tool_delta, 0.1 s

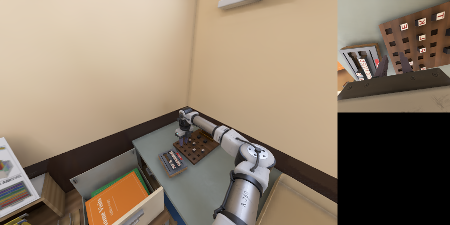R 99 544 556, 0 100 0, 82 0 57, 32. Base. Camera 1424, 0 49 87, 100 0 0

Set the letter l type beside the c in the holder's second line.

R516546505499501496500 B500500500
